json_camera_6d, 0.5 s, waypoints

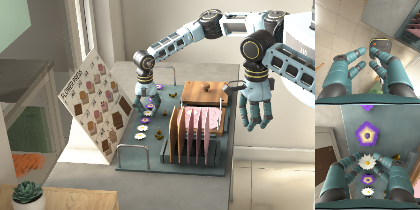R -39 25 2092, 6 88 47, 98 3 -18, 24, tips 19 -20 131, 19 21 132, -19 22 131, -19 -22 131. L 259 48 1401, 5 88 47, -27 -44 86, 8, tips 19 12 131, 19 -12 131, -19 -12 131, -19 12 131. Base. Camera 1028, -5 -88 -47
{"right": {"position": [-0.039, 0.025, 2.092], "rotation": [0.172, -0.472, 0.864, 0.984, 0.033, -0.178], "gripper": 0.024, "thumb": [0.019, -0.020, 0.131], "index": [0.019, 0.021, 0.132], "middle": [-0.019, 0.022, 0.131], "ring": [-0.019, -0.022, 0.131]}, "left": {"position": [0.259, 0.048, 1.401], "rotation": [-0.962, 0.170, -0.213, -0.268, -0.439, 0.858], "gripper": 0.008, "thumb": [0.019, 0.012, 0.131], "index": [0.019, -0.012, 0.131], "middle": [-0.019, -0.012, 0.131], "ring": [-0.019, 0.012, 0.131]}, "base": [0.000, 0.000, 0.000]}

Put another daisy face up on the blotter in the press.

{"right": {"position": [-0.031, -0.022, 2.065], "rotation": [0.172, -0.472, 0.865, 0.984, 0.033, -0.178], "gripper": 0.010, "thumb": [0.019, -0.019, 0.130], "index": [0.019, 0.016, 0.130], "middle": [-0.019, 0.019, 0.130], "ring": [-0.019, -0.018, 0.130]}, "left": {"position": [0.259, 0.048, 1.402], "rotation": [-0.962, 0.170, -0.213, -0.268, -0.439, 0.858], "gripper": 0.008, "thumb": [0.019, 0.012, 0.131], "index": [0.019, -0.012, 0.131], "middle": [-0.019, -0.012, 0.131], "ring": [-0.019, 0.012, 0.131]}, "base": [0.000, 0.000, 0.000]}
